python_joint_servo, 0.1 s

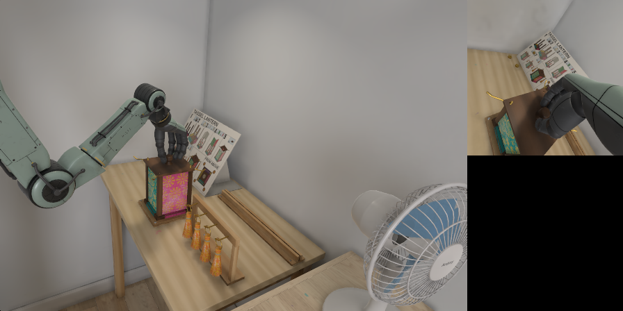R joints -60 16 112 10 -92 -15, 313 503 221, 2 -1 -100, 21 98 0, 32, tips 19 31 148, 28 82 150, 5 82 150, -16 82 145. Torso joints 738. Base. Camera 672 -430 660, -12 91 -39, 98 18 10
arm.servo_j([-1.041, 0.276, 1.958, 0.177, -1.610, -0.265])
arm.gripper.move(0.032)
arm.move_thumb(0.019, 0.031, 0.148)
arm.move_index(0.028, 0.082, 0.150)
arm.move_middle(0.005, 0.082, 0.150)
arm.move_ring(-0.016, 0.082, 0.145)
torso.move(0.738)
base.move(0.000, 0.000, 0.000)

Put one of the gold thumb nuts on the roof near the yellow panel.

arm.servo_j([-1.041, 0.281, 1.964, 0.177, -1.621, -0.263])
